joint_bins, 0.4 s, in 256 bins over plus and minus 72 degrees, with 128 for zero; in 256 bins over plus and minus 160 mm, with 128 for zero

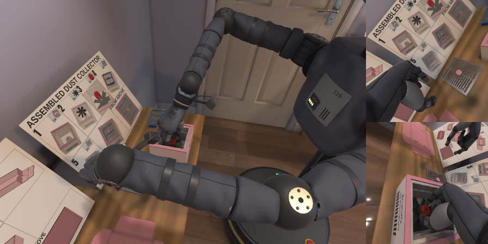R joints 102 30 -118 96 80 -33 29, 575 -47 794, 0 -1 -100, 70 71 0, 11, tips 15 30 124, 15 67 125, 6 43 73, -10 40 65, -21 39 59. L joints 84 17 -65 37 86 -66 -31, 752 149 867, 0 0 -100, -70 71 0, 23, tips 15 -21 124, 15 -73 125, 7 -44 74, -10 -40 66, -22 -39 59. Torso joints 552. Camera 601 462 1383, -8 -71 -69, -100 8 3

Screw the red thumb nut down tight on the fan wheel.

126 125 132 136 92 104 194 0 129 134 127 128 123 126 128 128 125 128 128 126 129 128 126 128 128 128 128 128 128 128 60 128 128 128 128 128 128 128 128 128 128 128 128 128 128 128 129
